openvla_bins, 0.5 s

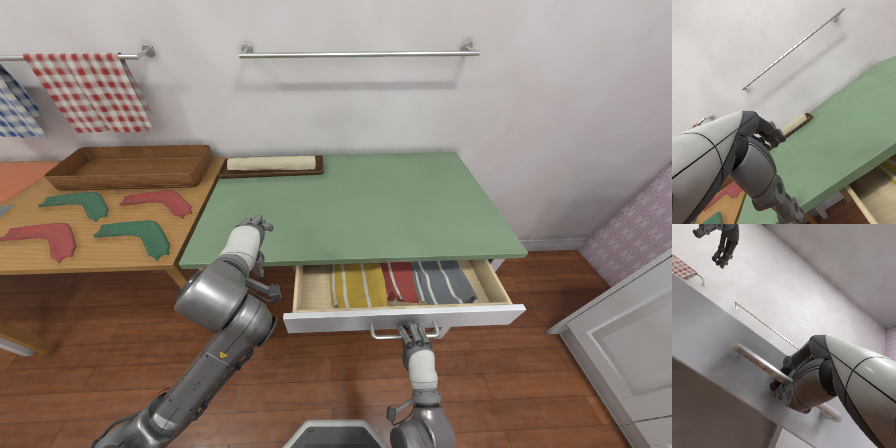R 193 295 713, -4 -41 91, -2 -91 -41, 0, tips 19 49 132, 29 52 133, 6 52 132, -11 52 130. L -171 63 605, 0 28 96, 0 96 -28, 96, tips 9 5 134, 25 -107 136, 7 -107 135, -12 -108 131. Base. Head 0 46. Camera 1429, 0 -70 -72

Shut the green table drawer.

127 102 154 128 128 128 0 128 128 128 128 128 128 128 128 128 128 126 127 128 128 128 128 128 128 236 128 128 128 128 128 128 128 128 128 128 128 128 128 128 128 128 128
